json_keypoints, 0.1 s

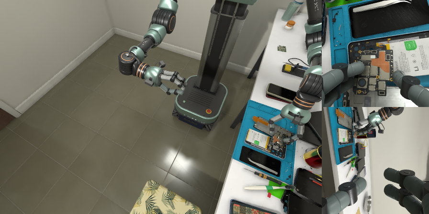R 612 9 1004, -5 98 -18, -2 18 98, 22, tips 0 -20 145, 12 19 146, -12 18 146. L 513 436 825, 44 6 -90, -17 -97 -15, 41, tips 0 30 145, 12 -22 145, -12 -34 147. Camera 982 143 1478, -47 -29 -84, -48 88 -4
{"right": {"points": [617.3, -108.9, 1025.6, 612.1, 5.1, 983.1, 611.5, 12.7, 1024.0], "thumb": [0.0, -20.1, 145.4], "index": [11.5, 18.8, 146.2], "middle": [-11.5, 18.4, 145.9]}, "left": {"points": [460.2, 428.4, 933.2, 507.5, 406.3, 821.0, 517.7, 465.3, 830.0], "thumb": [0.0, 30.0, 145.4], "index": [11.5, -21.8, 144.8], "middle": [-11.5, -33.6, 147.0]}}

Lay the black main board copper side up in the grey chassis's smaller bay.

{"right": {"points": [616.6, -108.5, 1026.2, 611.5, 5.5, 983.5, 610.8, 13.2, 1024.6], "thumb": [0.0, -19.3, 145.3], "index": [11.5, 18.9, 146.1], "middle": [-11.5, 18.5, 145.9]}, "left": {"points": [436.4, 443.6, 929.2, 485.0, 428.6, 818.1, 492.7, 473.1, 824.8], "thumb": [0.0, 20.1, 143.0], "index": [11.5, -21.4, 144.6], "middle": [-11.5, -18.7, 144.1]}}
